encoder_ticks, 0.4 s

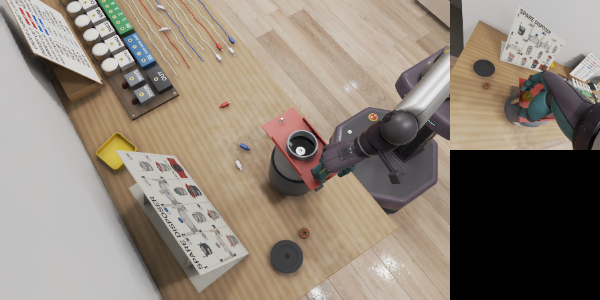R joints -17 21 -3 84 -27 47 50, 626 89 237, 1 0 -100, 93 -38 0, 40, tips 15 21 124, 23 72 125, 8 79 127, -10 40 66, -21 39 59. Torso joints 596. Base. Camera 1023 260 1207, -18 -37 -91, -85 53 -5
1856,2292,2009,3001,1738,2577,2621,40,15,21,124,23,72,125,8,79,127,-10,40,66,-21,39,59,596,0,0,2048

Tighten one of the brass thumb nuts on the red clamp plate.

1867,2306,2006,2982,1747,2582,2605,35,15,21,124,23,71,125,6,70,124,-10,40,65,-21,39,59,596,0,0,2047
